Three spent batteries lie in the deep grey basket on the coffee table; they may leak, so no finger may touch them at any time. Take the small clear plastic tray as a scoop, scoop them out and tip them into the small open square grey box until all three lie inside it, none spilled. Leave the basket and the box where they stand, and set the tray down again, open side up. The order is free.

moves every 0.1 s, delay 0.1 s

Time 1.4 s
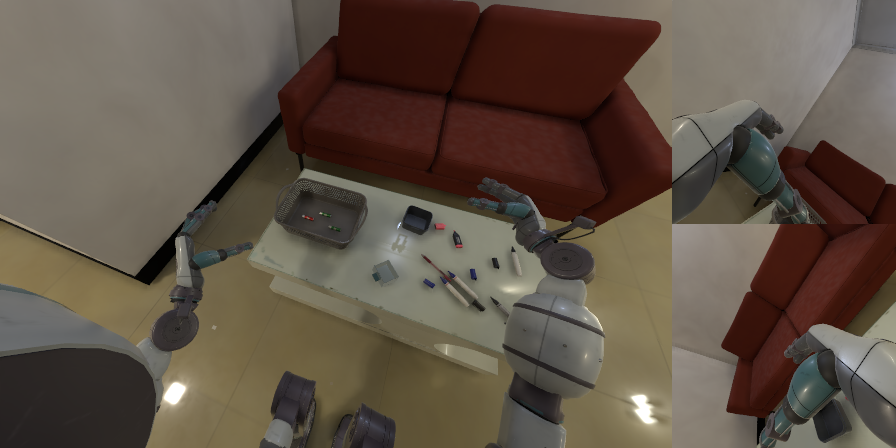C557 R605627358425508566565527571119t521486652i530630654m506630655e581650205 L431630331561518577568539437119t521513652i530370654m506370654e381613168

hold
L504502498498502500500
L510506495496505501500
L518511491493509501500i500501500m500501500
L526516487490513502500i500501500
L530518485488516502500t500497501i500502501
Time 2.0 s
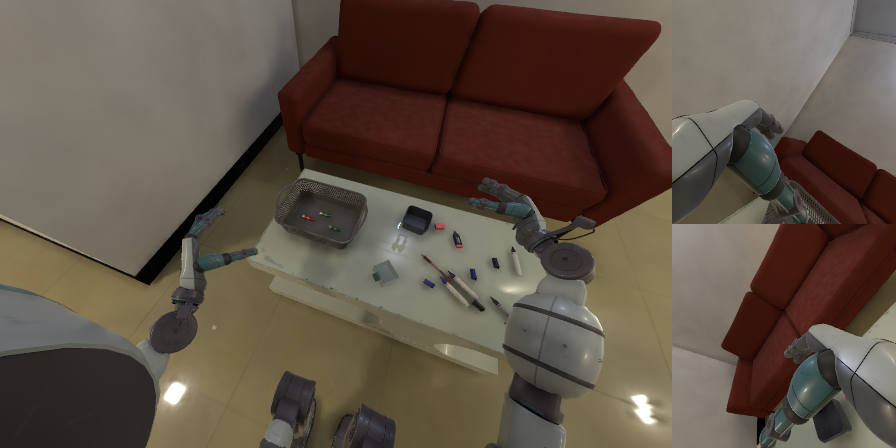C557 R605627358425508566565527571119t521486652i530630654m506630655e581650205 L436634329567524570562535429119t521514652i530371654m506370654e379611168

L531519484487516502500t501500500i500500501
L532519485487517502500t500499500m500501500
L533519485487517502500
L532519485487517502500m500501500
L532520485486516503500t500499501i500501500m500502500e525519500
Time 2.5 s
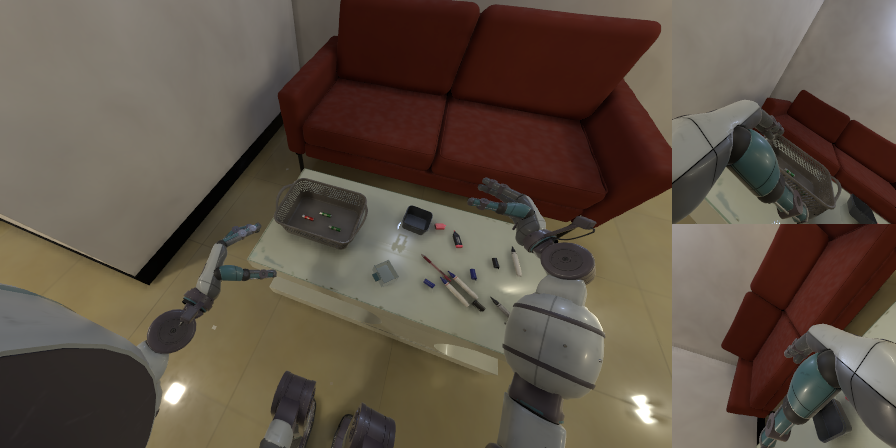C557 R605627358425508566565527571119t521486652i530630654m506630655e581650205 L453644320582539542538519409119t522512652i530373655m506371654e383612166

L533521486487515503500i500499500m500501500e515517507
L535521487487514503500t500498501i500499500m500502500e513518511
L539522488487512503500m500501500e506517516
L543522491488509504500i500497499e507518518
L547523493489506506500t500499500i500499500e511521519
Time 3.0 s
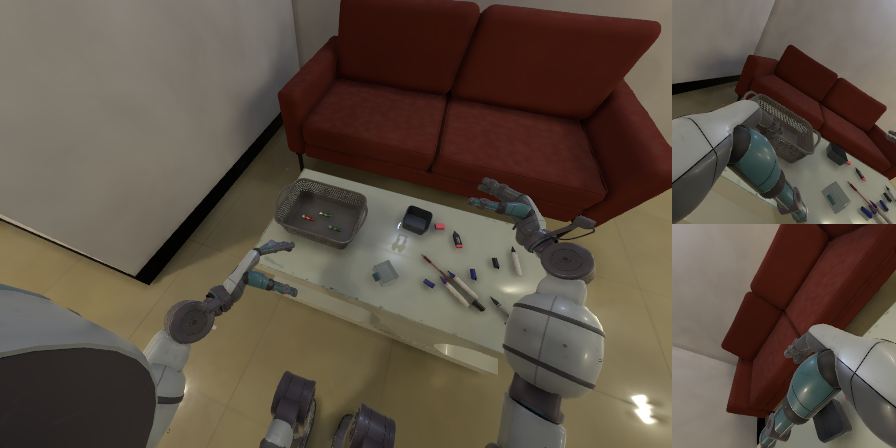C557 R605627358425508566565527571119t521486652i530630654m506630655e581650205 L471655311587548513516499401116t522510653i530374655m506373654e392621169

L550523495490503506500t500495501i500502500m500502500e518523518
L552523496491500507500t500498500i500502500e526524516
L554522498493497507500t500497501e533524513
L555520501497494507500t500490502i500502501m500504501e544523507
L555518503501491506500t500499500i500496498m500502500e554520500
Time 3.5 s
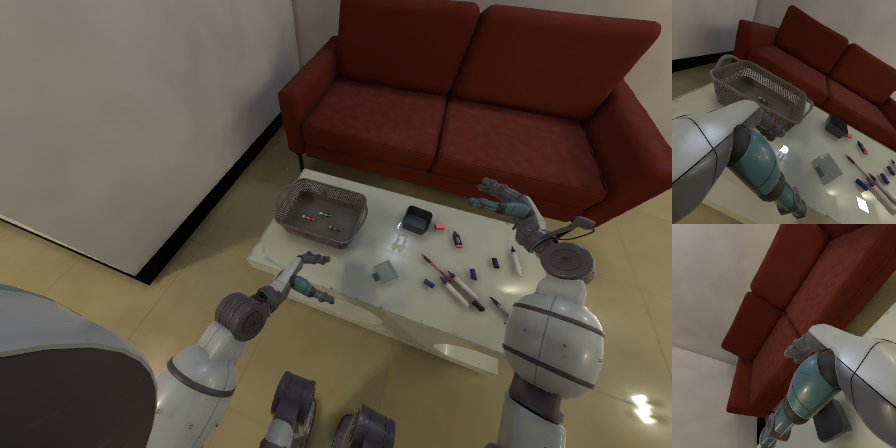C557 R605627358425508566565527571119t521486652i530630654m506630655e581650205 L497667309581558504516485402109t522507654i530380656m506375654e402632178

L542512503502492505500t500502499i500497498e538513501
L521505502t500505499i500496499e504507509
Lt500492501i500503501m500504500e476502518
Lt500501500i500501500m499500500e466500521
Lm500499500e466499523
